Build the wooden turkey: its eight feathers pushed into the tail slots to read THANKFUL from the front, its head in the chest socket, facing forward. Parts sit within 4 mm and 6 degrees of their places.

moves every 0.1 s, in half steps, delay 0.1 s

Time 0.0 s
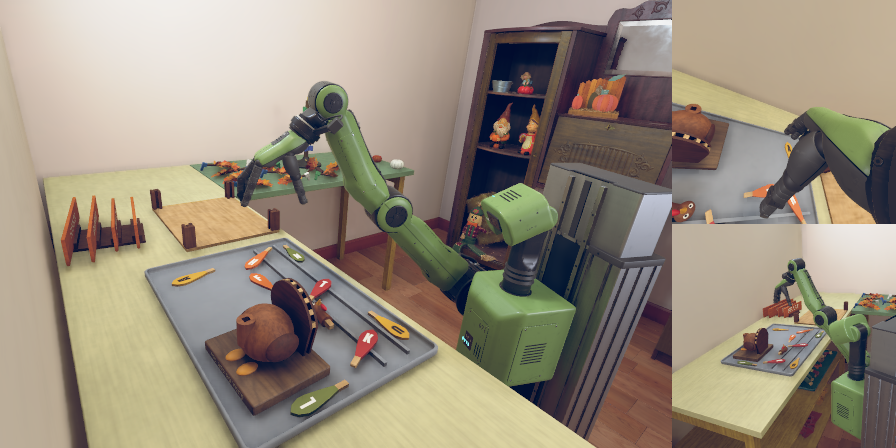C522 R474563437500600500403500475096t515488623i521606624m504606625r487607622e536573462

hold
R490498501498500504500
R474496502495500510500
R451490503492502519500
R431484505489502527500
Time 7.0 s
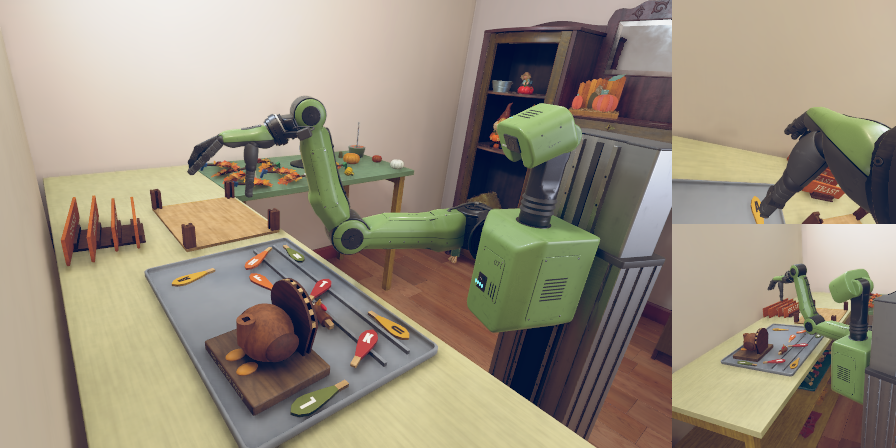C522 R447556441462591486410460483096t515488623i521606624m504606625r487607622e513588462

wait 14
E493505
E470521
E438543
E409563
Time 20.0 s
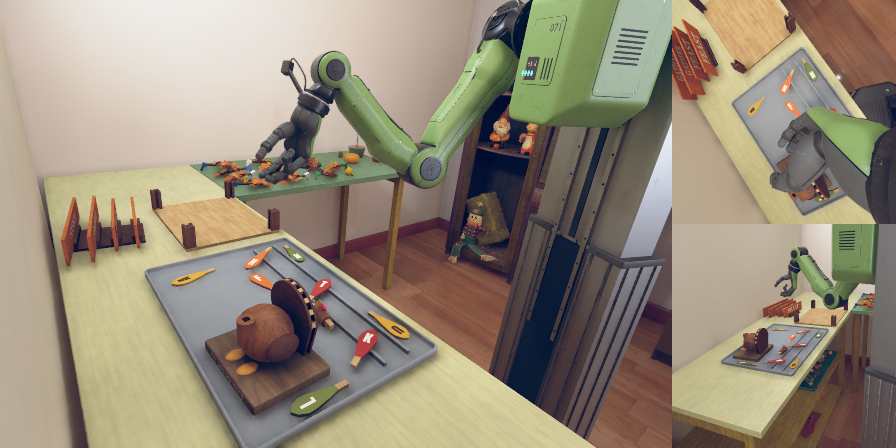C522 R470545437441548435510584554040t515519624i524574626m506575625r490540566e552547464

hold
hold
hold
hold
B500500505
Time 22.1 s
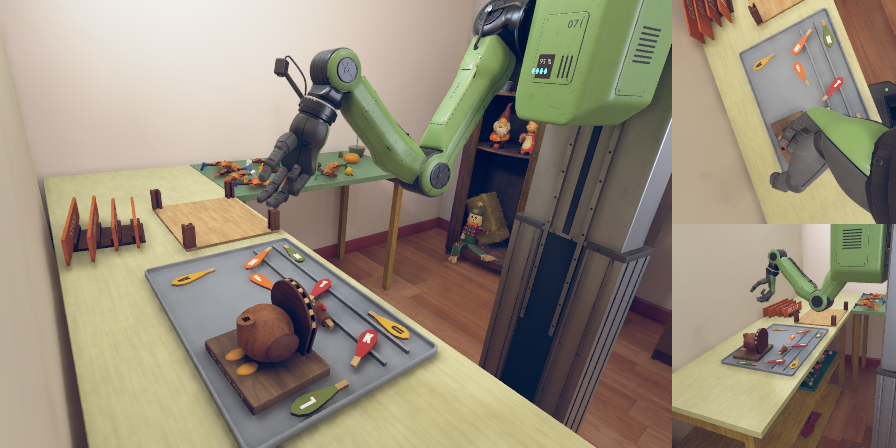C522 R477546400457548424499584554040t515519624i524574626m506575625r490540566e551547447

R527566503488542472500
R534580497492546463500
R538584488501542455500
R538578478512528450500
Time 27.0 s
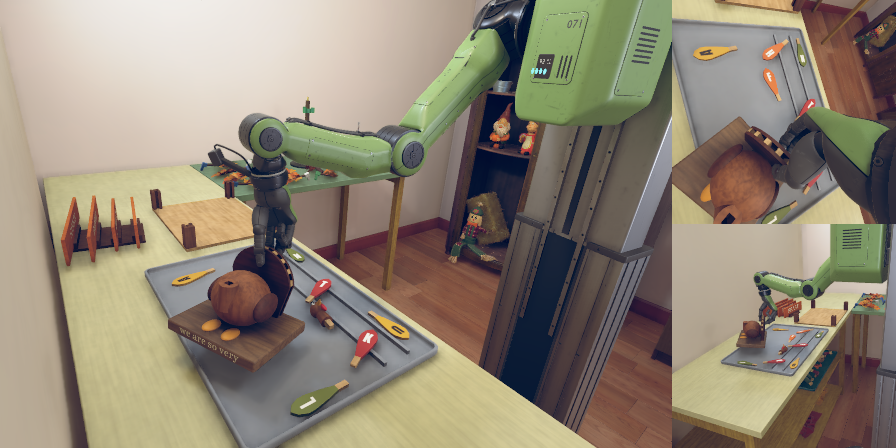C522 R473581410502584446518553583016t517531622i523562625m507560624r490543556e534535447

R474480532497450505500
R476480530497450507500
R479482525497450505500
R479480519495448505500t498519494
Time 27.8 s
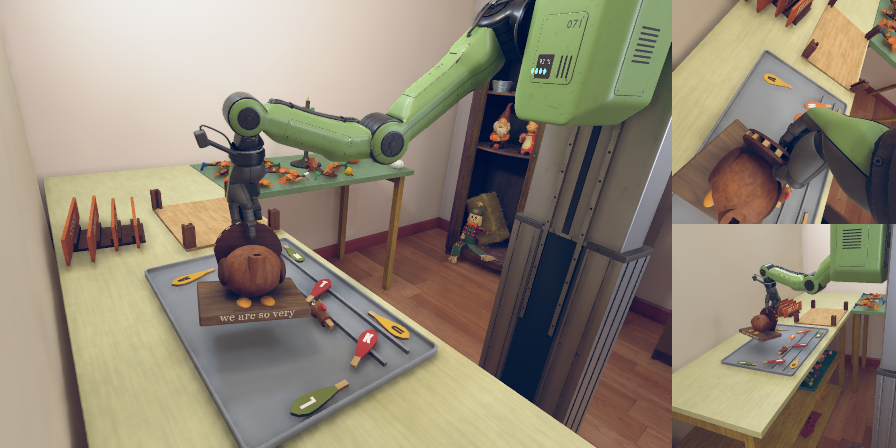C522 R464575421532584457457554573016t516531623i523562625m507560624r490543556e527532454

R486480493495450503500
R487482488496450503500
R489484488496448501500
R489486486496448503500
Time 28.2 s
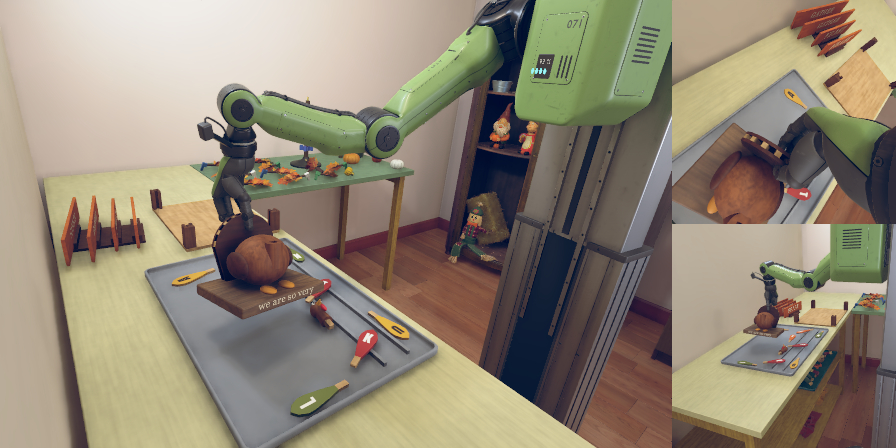C522 R461572423545585473430552548015t515531623i523561625m507561624r490543556e524528454

R489484484496450503500
R490488482496450503500
R492490481496450503500
R492492479497450505500
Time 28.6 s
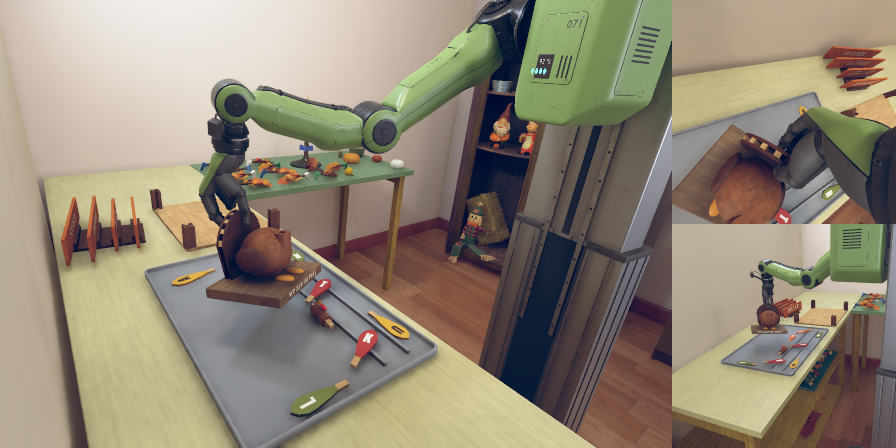C522 R459571422549587489416550522015t515531623i523560624m507561624r490543556e523526453

R490492480497450507500
R492496481499450506500
R492496481499450506500
R494496479502450508500
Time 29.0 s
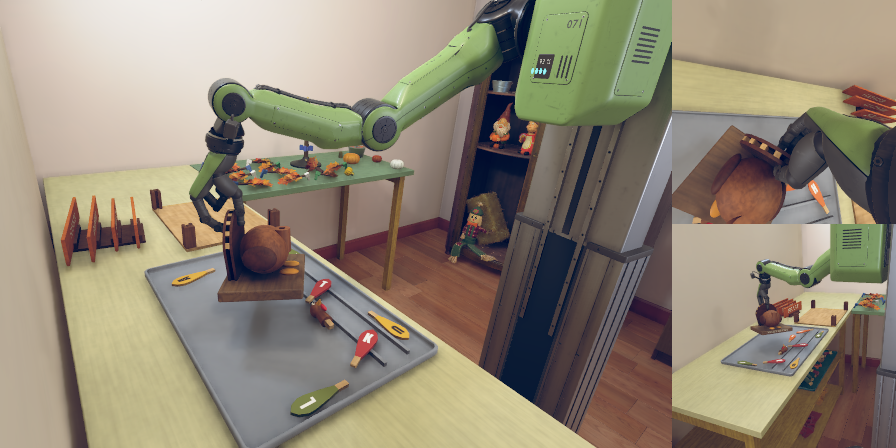C522 R456570420543590510411544487015t514531623i523560624m507561624r490543556e522524451

R492498479502450508500
R494502481502450510500i499488496m499485493
R494502481504452509500
R494504481504452509500
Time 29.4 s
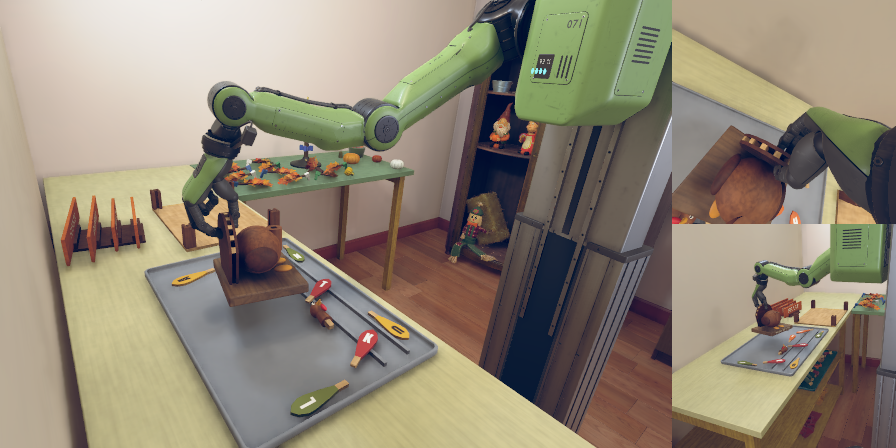C522 R454571417531592524417538459015t514531623i524560625m507561624r490543556e523524449

R492506483506452511500
R495512485506452511500
R495520485508454511500
R498528488506466507500
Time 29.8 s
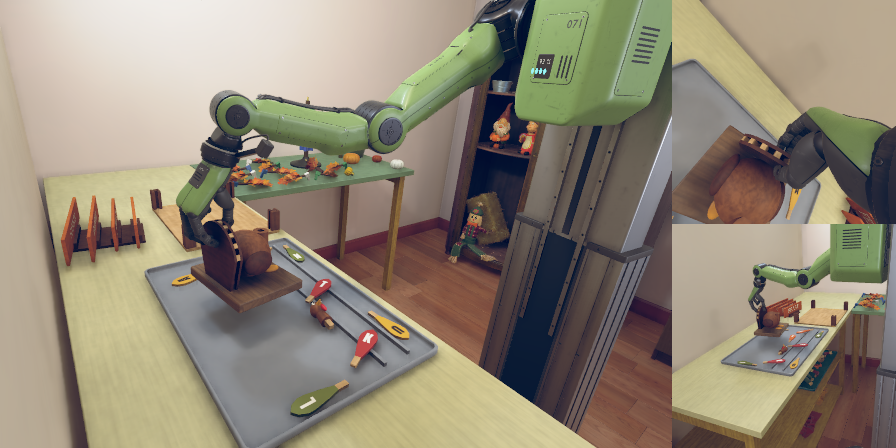C522 R451575414509592537435534432014t514530623i524559625m507560624r490543556e525525447

R499532496505480503500
R500522502502492502500
R500504502t502519494i497489496
hold
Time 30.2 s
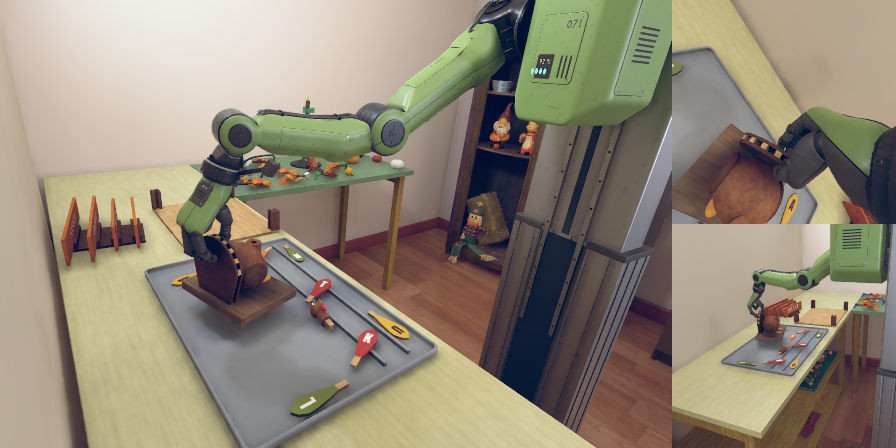C522 R450581413503592539440533427015t515530623i524560625m507560624r490543556e526526446

hold
hold
hold
hold
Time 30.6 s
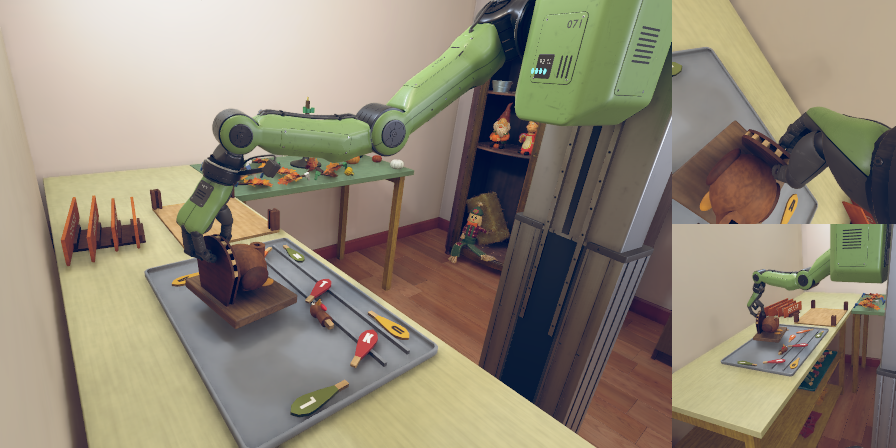C522 R451581413503592539440533427015t516530623i523560625m507559624r490543556e526526446

hold
hold
R501492506504498499500
R502492508
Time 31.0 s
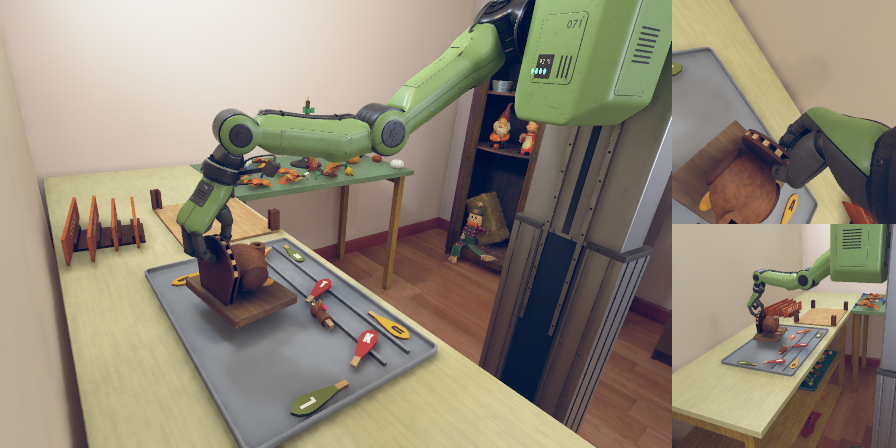C522 R451580413503592539441533427015t517530623i523560625m507559624r490543556e526526447

hold
hold
hold
R493506495505492497500t498520493i499488495m498488493
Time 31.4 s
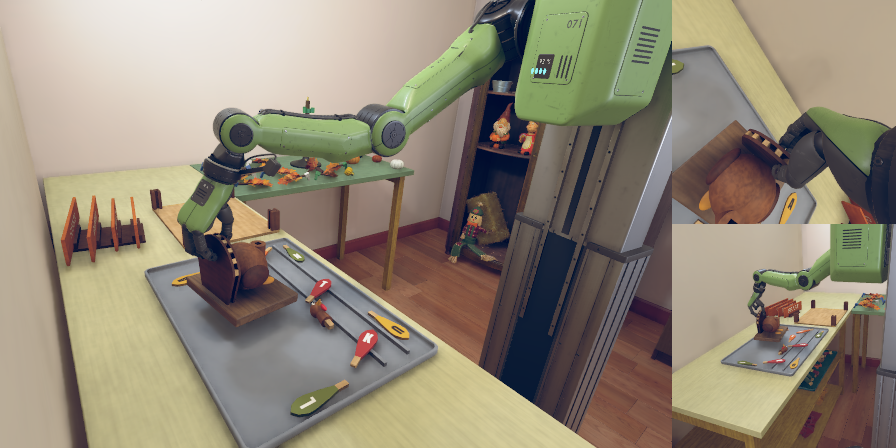C522 R451580413503592539441533427014t517530623i523560625m507558624r490543556e526526447

R488520490507484496500
R492524491
R498524498m499489495
R503522504
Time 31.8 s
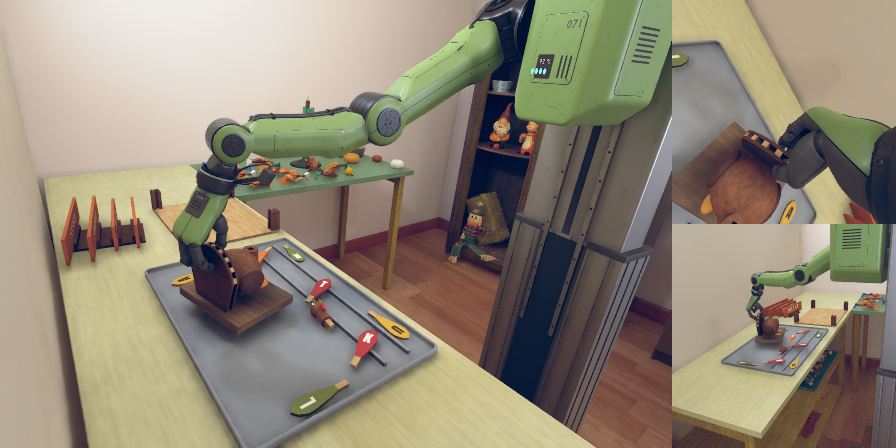C522 R449586412501591542447536423014t515530623i524560625m505558623r490543556e522520444

R503516504
R501512504
R498508502
R496512499500498502500
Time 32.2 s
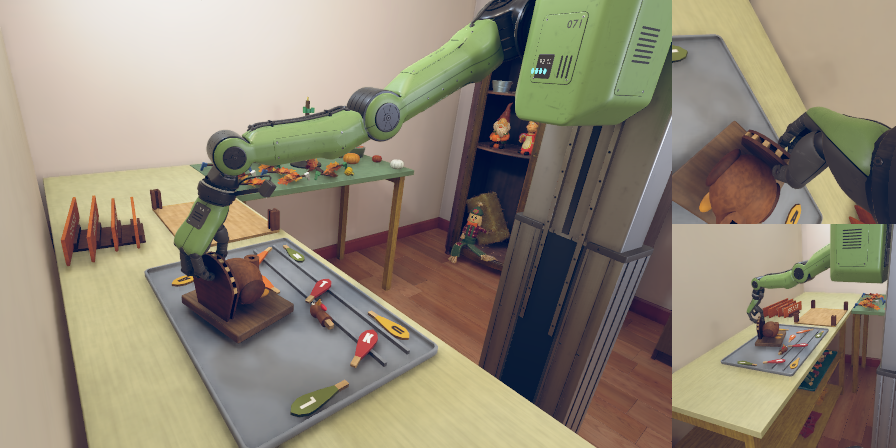C522 R449590412501591542447536423014t516530623i524560625m505558623r490543556e522519444

R495514495497498505500t499515496i498491497m500493497
R497510496t500505499i499497499m500498499
R500506502t500499500i500501500m500501500
R501502504500500500500t500498500i501502500m500502500
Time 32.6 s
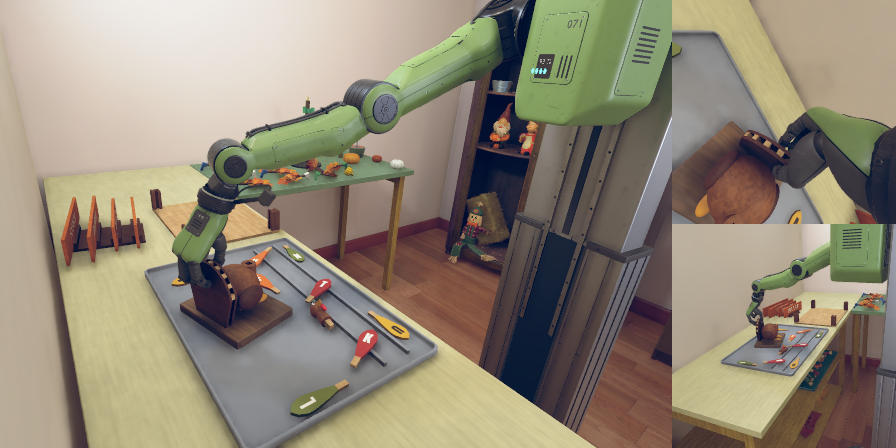C522 R448593410499592540446533422015t515530623i524560625m505558624r490543556e520515442

Rt500496500i500503500m500503500
Rt500496500i500504500m500504500
Rt500493500i500511500m500511501r500498504
Ri500509500m501511501r500499505
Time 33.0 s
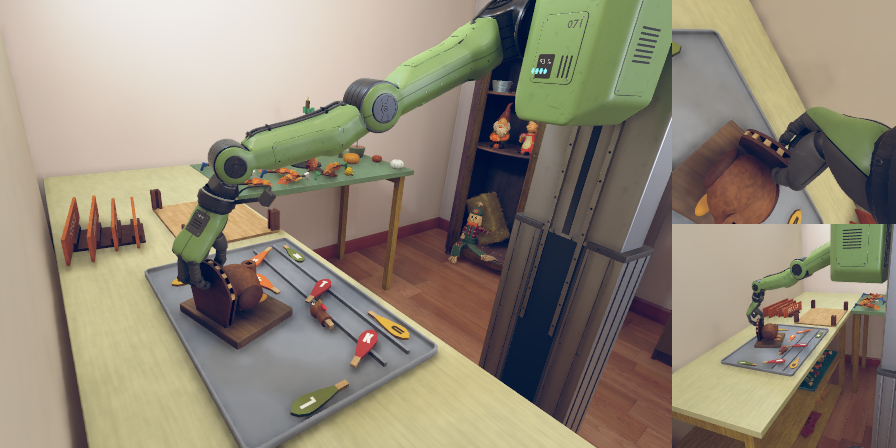C522 R448593411498591540446533423023t515525623i524565625m505562624r490543556e520515443

Rt500496501m501508501r500499505
Rr500499506
Rm501502501
Rr500499504
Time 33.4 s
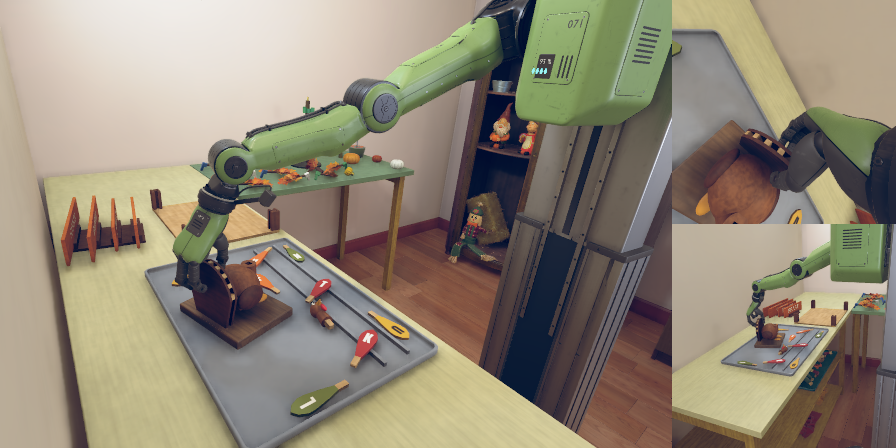C522 R448593411499591540446533423037t515520624i524573625m506572625r490541563e520515443

hold
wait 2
R502500498
R501500496
hold
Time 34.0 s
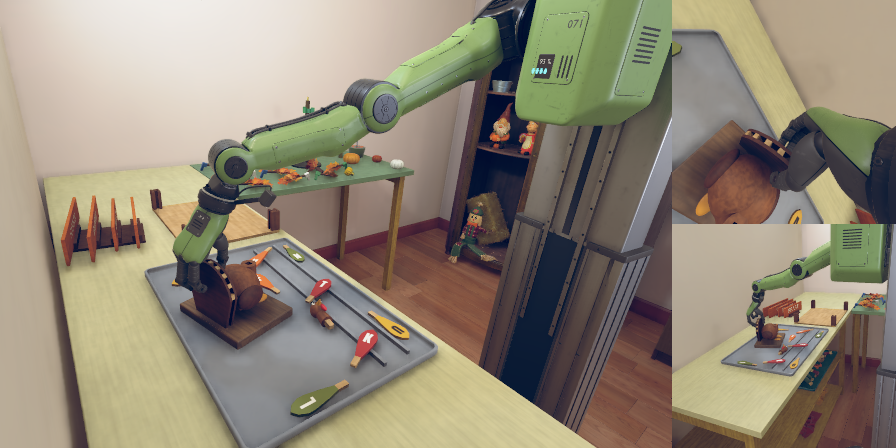C522 R448593411499591540446533422038t515520624i524573625m506573626r490540566e520515442

hold
hold
R500490498502500498500
R497480496
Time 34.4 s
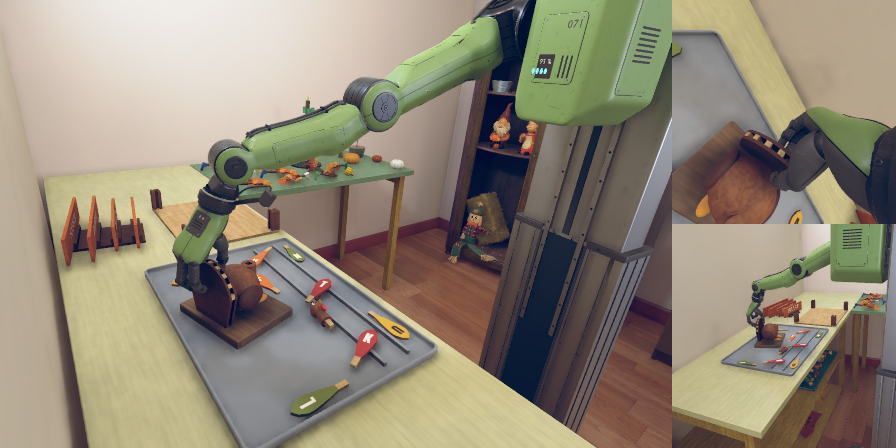C522 R448593410499591541447534423038t515520624i524573625m506573626r490540566e519513442

R497474496502500498500
R500476498501500496500
R500484500
R500492500
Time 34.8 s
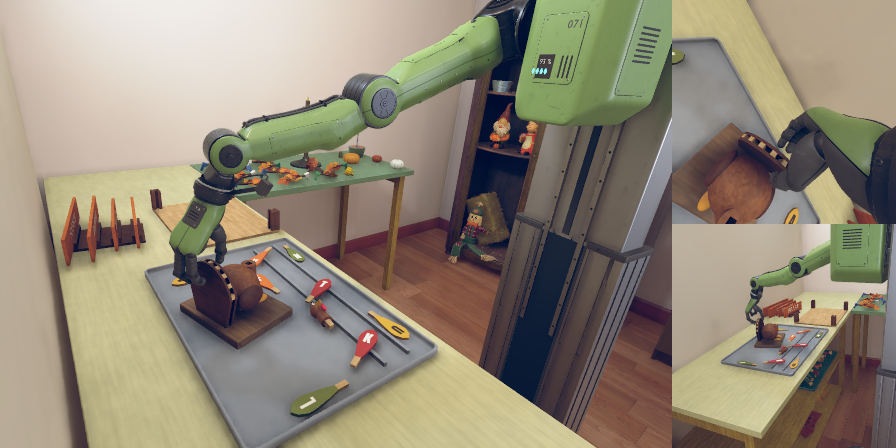C522 R447588410501591541447535423038t515520624i524573625m506573626r490540566e519512442

hold
R500500500500500500500
hold
hold
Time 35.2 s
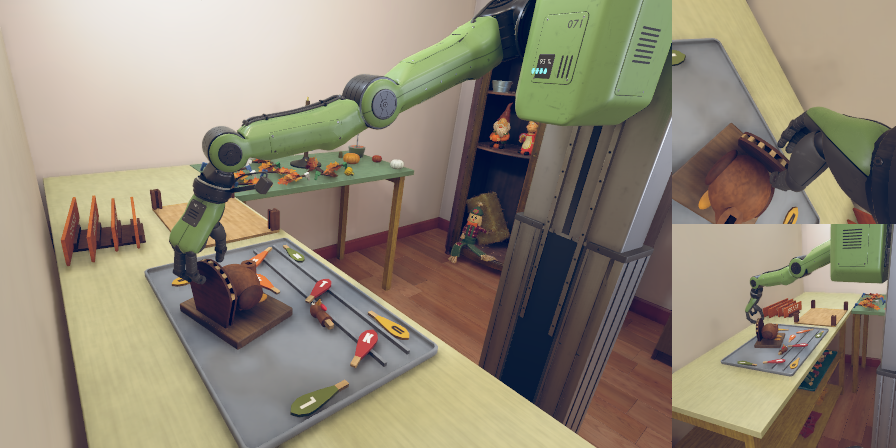C522 R448588410501591541447536423038t515520624i524573625m506573626r490540566e519513442

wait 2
Rt500499500i499502501m500499499
Rt500492501i498510502m499490495
Rt500481502i496521502m499475477
Rt500473499i495523499m499475462
Rt500477497i497520497m498486462
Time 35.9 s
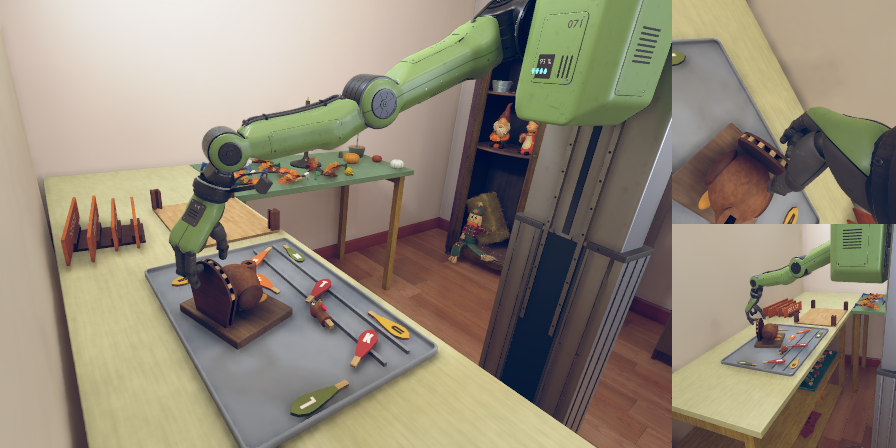C522 R448588410501591541447536423054t515502626i522592627m505550602r490540566e519513442

Ri497514497m501493474
Ri495506498
Rm501499495
hold
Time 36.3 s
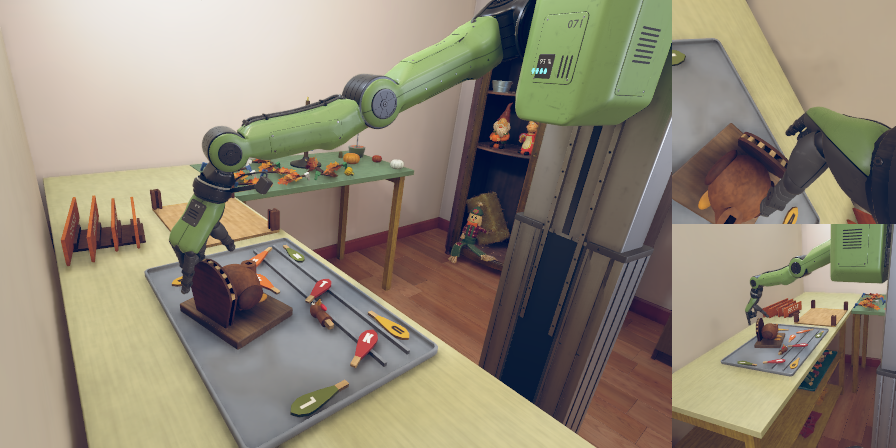C522 R448588410501591541447536423071t515488623i516605624m506543576r490540566e519513442

hold
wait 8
R487496517497510505500t500512501i500493501
R473496536494520509500t500517501i500488501
R466500560489532517500t500515501i500487501
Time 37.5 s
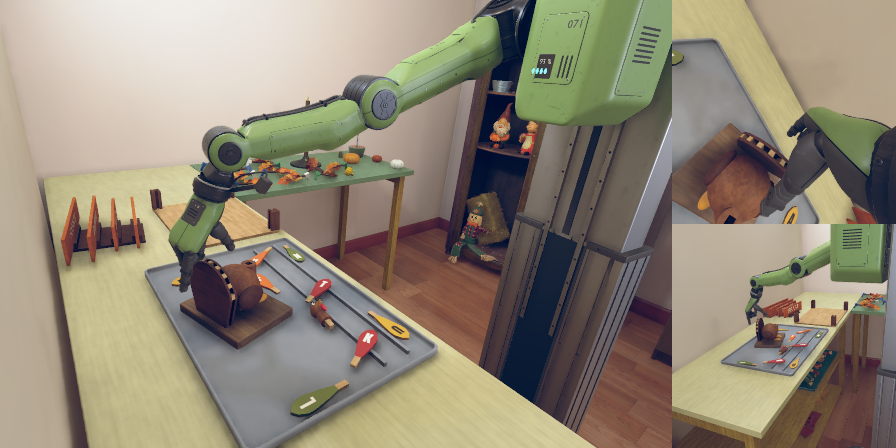C522 R446587412501592540443533425062t515495624i515600625m506544575r490540566e520517445

R463502577486540521500t500513500i500487500
R486510589486544521500t500514500i500487500
R515514593485546517500t500513500i500488500
R544520595486546511500t500504500i500490500
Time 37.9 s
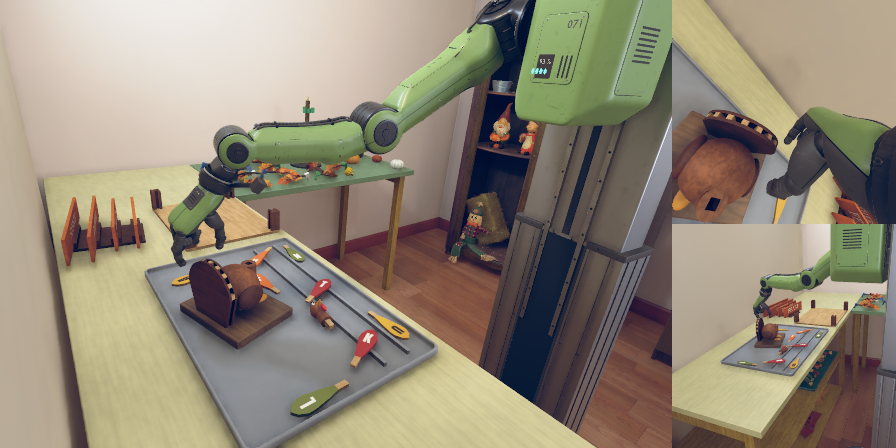C522 R441589428498595531420517443034t515514624i515582625m506544575r490540566e528534459

R560520600487546507500t500502500i500495500
R570522602488548502500t500502500i500497500
R575520603490548500500t500499500i500499500
R576518599492546500500t501505499i501493499m500500499r500500499
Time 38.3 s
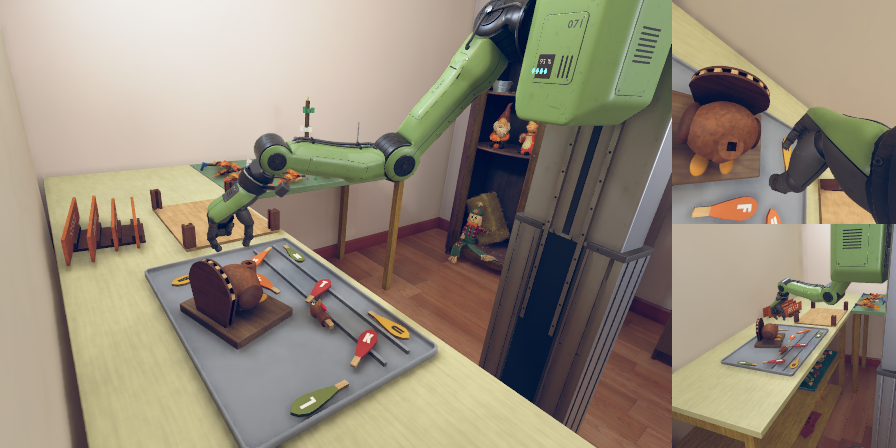C522 R454593449503598521404509473027t515518624i515575625m506544575r490540566e544548479

R579518596492546500500t500501500i500499500r499500500
R581516594494546499500t500506499i500495499r500500499
R583516593494546499500t500499500i500502500r500500501
R583516593496546501500m500500501
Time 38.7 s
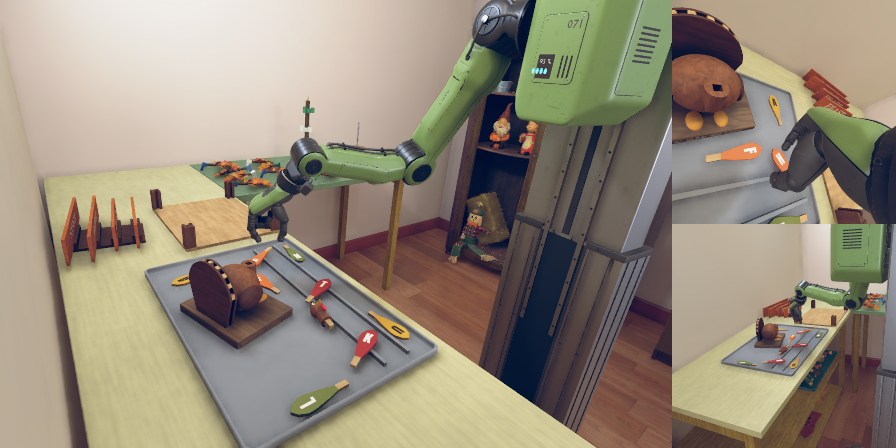C522 R471597469509599514400508506021t515522624i515571625m506544574r490540565e558552499

R584516591498546500500i500503501
R584514589498548500500
R586514590500548502500
R586514588502548502500
